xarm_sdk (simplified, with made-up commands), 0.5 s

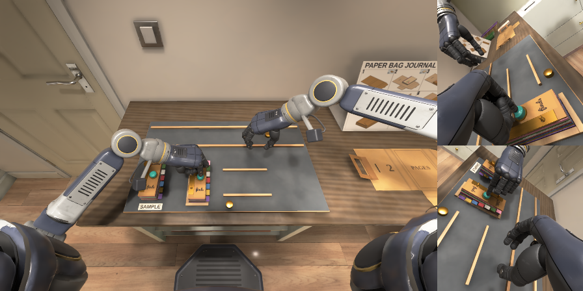R 431 -127 1029, 0 0 -100, 17 99 0, 33, tips 16 22 125, 23 71 125, 7 71 126, -10 40 66, -21 39 59. L 365 60 963, 3 -27 -96, -9 96 -27, 0, tips 21 -44 81, 17 -47 124, 6 -44 74, -10 -40 66, -22 -39 59. Base. Head 0 54. Camera 104 0 1478, 59 0 -81, 0 -100 0
right.set_servo_cartesian([430.6, -127.2, 1028.6, 179.8, 0.0, 170.3])
right.set_gripper_position(295)
right.move_thumb(15.6, 22.4, 124.5)
right.move_index(23.5, 70.7, 125.3)
right.move_middle(6.5, 70.7, 125.5)
right.move_ring(-10.1, 40.2, 66.0)
right.move_little(-21.3, 38.8, 59.4)
left.set_servo_cartesian([364.5, 60.2, 963.1, -164.1, 0.2, -174.7])
left.set_gripper_position(0)
left.move_thumb(21.2, -44.3, 80.5)
left.move_index(17.3, -47.4, 124.4)
left.move_middle(6.0, -43.6, 74.4)
left.move_ring(-10.1, -40.4, 66.2)
left.move_little(-22.5, -39.0, 59.3)
base.move(0.0, 0.0, 0.0)
head.move(0.0, 54.1)

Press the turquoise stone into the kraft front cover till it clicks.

right.set_servo_cartesian([431.6, -127.2, 1028.8, 179.8, -0.1, 170.3])
right.set_gripper_position(293)
right.move_thumb(15.4, 22.6, 124.5)
right.move_index(23.4, 70.3, 125.3)
right.move_middle(6.6, 70.7, 125.5)
right.move_ring(-10.1, 40.4, 65.6)
right.move_little(-21.1, 38.8, 59.5)
left.set_servo_cartesian([369.1, 72.6, 987.4, -166.0, 0.0, -174.9])
left.move_thumb(22.0, -44.2, 81.2)
left.move_index(17.0, -47.9, 124.9)
left.move_middle(5.8, -43.5, 74.2)
left.move_ring(-10.0, -40.2, 66.5)
left.move_little(-22.2, -38.3, 59.9)
base.move(0.1, 0.0, 0.0)
